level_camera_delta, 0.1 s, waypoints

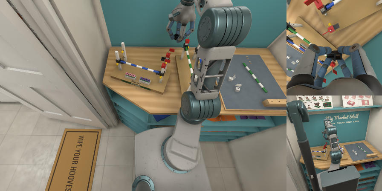R 186 426 609, 0 100 0, 5 0 100, 33, tips 0 -24 157, 27 0 158, 0 28 158, -26 0 157. Base. Camera 673, 0 87 50, 100 0 0

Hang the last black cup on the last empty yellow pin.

R380510520500476500485t500503499i493502498m500493497r505502498
